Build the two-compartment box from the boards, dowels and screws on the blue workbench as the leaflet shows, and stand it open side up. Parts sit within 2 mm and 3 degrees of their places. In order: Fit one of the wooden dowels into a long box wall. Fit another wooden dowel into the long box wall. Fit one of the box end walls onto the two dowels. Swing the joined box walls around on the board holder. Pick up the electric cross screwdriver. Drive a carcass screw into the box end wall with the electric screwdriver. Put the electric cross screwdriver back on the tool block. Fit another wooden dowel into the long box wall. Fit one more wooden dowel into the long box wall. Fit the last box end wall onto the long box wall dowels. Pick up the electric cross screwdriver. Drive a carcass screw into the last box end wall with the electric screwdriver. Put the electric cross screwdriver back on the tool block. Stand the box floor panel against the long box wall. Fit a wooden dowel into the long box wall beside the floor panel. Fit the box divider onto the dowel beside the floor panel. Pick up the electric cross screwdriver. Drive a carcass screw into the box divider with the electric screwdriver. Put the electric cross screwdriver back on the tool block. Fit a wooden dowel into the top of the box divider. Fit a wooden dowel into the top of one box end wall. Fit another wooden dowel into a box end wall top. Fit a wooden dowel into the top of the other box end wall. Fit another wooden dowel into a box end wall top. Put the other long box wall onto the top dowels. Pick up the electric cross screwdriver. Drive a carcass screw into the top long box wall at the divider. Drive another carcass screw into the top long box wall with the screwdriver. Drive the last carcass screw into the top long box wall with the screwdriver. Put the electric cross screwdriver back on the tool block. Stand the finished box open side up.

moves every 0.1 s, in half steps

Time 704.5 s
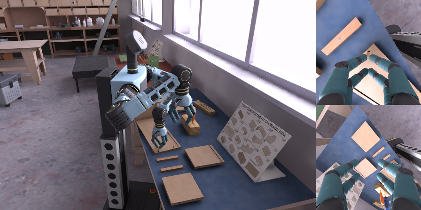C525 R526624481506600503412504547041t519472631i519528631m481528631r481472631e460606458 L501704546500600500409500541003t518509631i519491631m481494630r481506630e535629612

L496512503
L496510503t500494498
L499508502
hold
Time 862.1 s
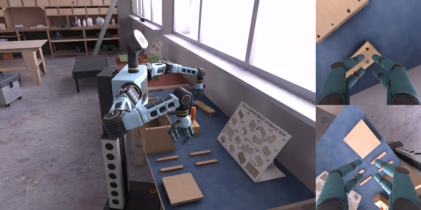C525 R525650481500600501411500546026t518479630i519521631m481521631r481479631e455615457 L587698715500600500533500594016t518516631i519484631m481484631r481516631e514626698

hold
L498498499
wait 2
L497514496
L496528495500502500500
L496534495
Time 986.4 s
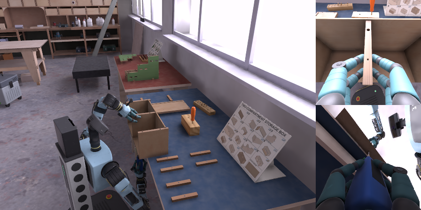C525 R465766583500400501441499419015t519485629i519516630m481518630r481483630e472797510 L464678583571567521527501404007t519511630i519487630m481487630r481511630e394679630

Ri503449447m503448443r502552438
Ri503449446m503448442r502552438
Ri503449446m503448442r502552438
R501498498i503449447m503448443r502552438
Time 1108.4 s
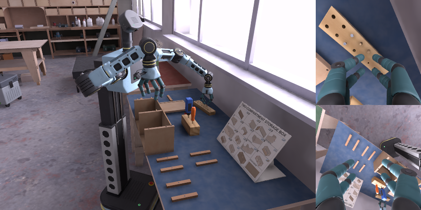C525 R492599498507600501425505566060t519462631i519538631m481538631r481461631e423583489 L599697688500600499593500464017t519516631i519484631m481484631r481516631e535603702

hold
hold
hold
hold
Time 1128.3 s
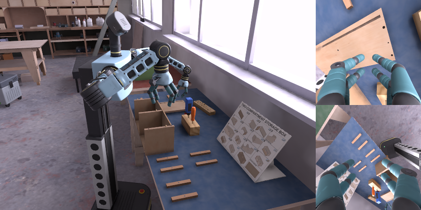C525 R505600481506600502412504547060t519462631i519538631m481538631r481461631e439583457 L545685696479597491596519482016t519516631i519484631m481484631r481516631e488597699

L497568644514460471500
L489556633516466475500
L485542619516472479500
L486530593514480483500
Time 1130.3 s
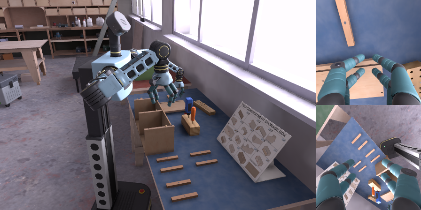C525 R505600481506600502412504547060t519462631i519538631m481538631r481461631e439583457 L544698726500600499600500510016t519516631i519484631m481484631r481516631e485602701

B499504492
B497511478
B495520462
B493528448
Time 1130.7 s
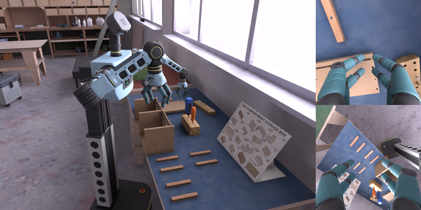C525 R496600480506600502416504554060t519462631i519538631m481538631r481461631e431583461 L554698722500600500600500502016t519516631i519484631m481484631r481516631e491602702

B492533437
B491536430
B491538427
B491538428
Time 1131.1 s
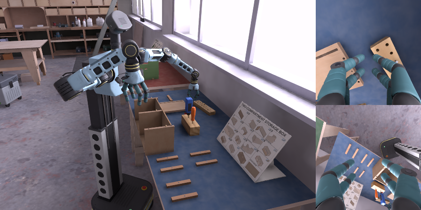C525 R472599485506600501428504569060t519462631i519538631m481538631r481461631e406583477 L578698710500600499598500482016t519516631i519484631m481484631r481516631e511602702

B492536432
B493531441
B494525453
B496517467
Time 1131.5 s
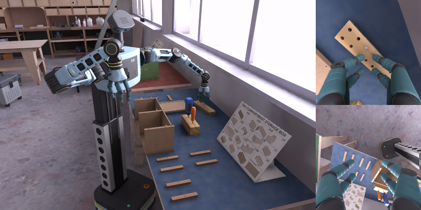C525 R456599491506600499439504579060t519462631i519538631m481538631r481461631e387583495 L594699698500600499595500468016t519516631i519484631m481484631r481516631e529602698

B498509483
hold
hold
hold
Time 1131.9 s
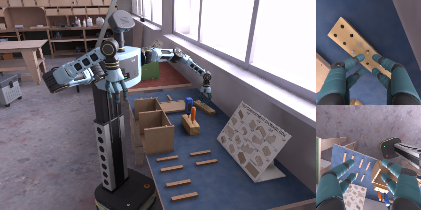C525 R453600491506600500442504581060t519462631i519538631m481538631r481461631e384583499 L597698694500600500594500465016t519516631i519484631m481484631r481516631e532602698

L496498503500500500500
hold
hold
hold
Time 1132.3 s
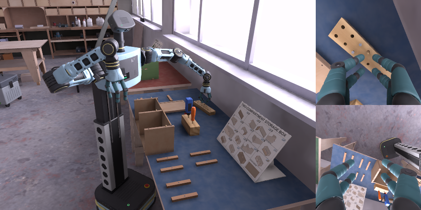C525 R453599492506600499441504581060t519462631i519538631m481538631r481461631e384583499 L597698695500600500594500465016t519516631i519484631m481484631r481516631e532602698

L498498499
hold
hold
hold
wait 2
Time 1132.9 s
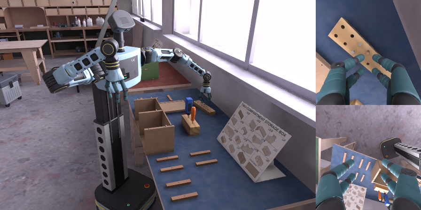C525 R453600492506600499441504581060t519462631i519538631m481538631r481461631e384583499 L597698695500600500594500465016t519516631i519484631m481484631r481516631e532602698

hold
L497512501
L497524501501500498500
L496532500
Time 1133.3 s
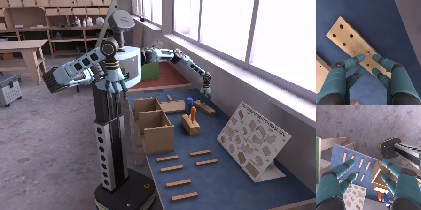C525 R453600492506600499441504581060t519462631i519538631m481538631r481461631e384583499 L597701695500600500594500465016t519516631i519484631m481484631r481516631e533603697

L497528501
L497524501
L497522501
L497514501
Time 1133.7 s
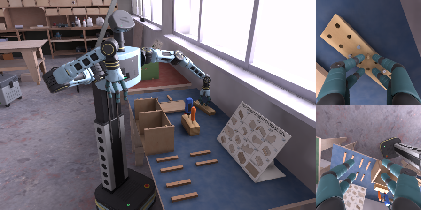C525 R453600492506600499441504581060t519462631i519538631m481538631r481461631e384583499 L596705695500600500594500465016t519516631i519484631m481484631r481516631e533605695

hold
hold
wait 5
Lt500495500i500504500m500504500r500495500
hold
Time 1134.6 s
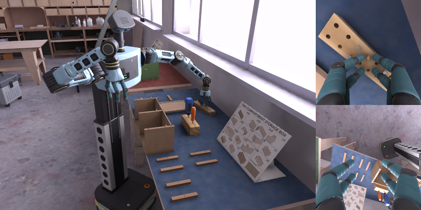C525 R453600492506600499441504581060t519462631i519538631m481538631r481461631e384583499 L597706695500600500594500465016t519516631i519484631m481484631r481516631e534606694

Lt500495500i500504500m500504500r500495500
Lt500495500i500504500m500504500r500495500
Lt500495500i500504500m500504500r500495500
Lt500501500i500499500m500504500r500495500
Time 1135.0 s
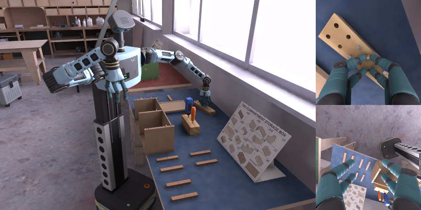C525 R453600492506600499441504581060t519462631i519538631m481538631r481461631e384583499 L597706695500600500594500465006t519510631i519488631m481489631r481510631e534606694

Lt500501500m500504500r500495500
Lm500504501
Lt500498499i500503499m500501499r500498499
Lt500494498i500508498m500506497r500493497
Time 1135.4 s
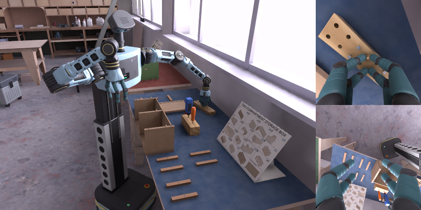C525 R453600492506600499441504581060t519462631i519538631m481538631r481461631e384583499 L597706695500600500594500465006t519510631i519488631m481492631r481506632e534606694

Lr500493496
Li500507498
hold
hold
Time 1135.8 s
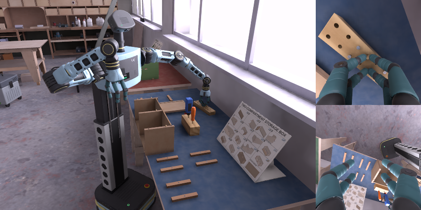C525 R453600492506600499441504581060t519462631i519538631m481538631r481461631e384583499 L596706695500600500594500465004t519509631i519489631m481493631r481505631e534606694

L496486500
L496472500
L496456500
L496444495498502499500
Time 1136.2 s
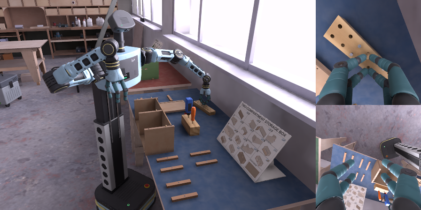C525 R453600492506600499441504581060t519462631i519538631m481538631r481461631e384583499 L596701695500600500594500465004t519509631i519489631m481493631r481505631e533604696

L494422478495510502500
L492402457491520504500
L484392425485534508500
L477388401478548511500
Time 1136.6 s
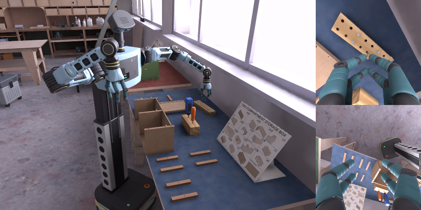C525 R453600492506600499441504581060t519462631i519538631m481538631r481461631e384583499 L595686687498600495589499454004t519509631i519489631m481493631r481505631e529598703

L466390386477558513500
L457388383477564513500
L446390382478566511500
L436392383479568509500
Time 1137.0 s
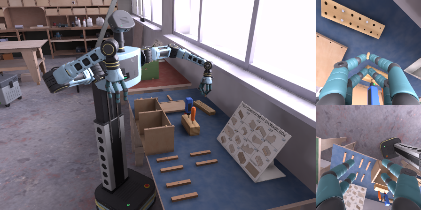C525 R453600491506600499441504581060t519462631i519538631m481538631r481461631e384583499 L588668668489598485568496426004t519509631i519489631m481493631r481505631e526594706

L429398384483570507500
L423402383486570504500
L416412379492570502500e514480483
L409422378495570502500e522478473
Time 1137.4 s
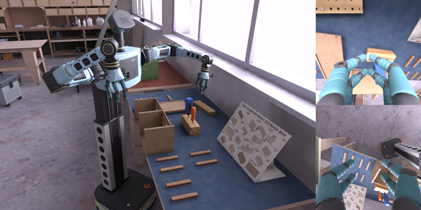C525 R453599492506600499441504581060t519462631i519538631m481538631r481461631e384583499 L576653649482597485535492407004t519509631i519489631m481493631r481505631e526592706

L402434374500568500500e529472463
L396446373504564497500
L390462372507558495500
L385474373508552493500
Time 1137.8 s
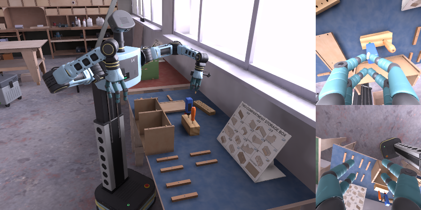C525 R453600491506600499441504581060t519462631i519538631m481538631r481461631e384583499 L559645628481598495500494400004t519509631i519489631m481493631r481505631e531588700

L377486378510544494500
L373494383512534495500e546466402
L375498382522522498500e548458369
L386498379526510498500
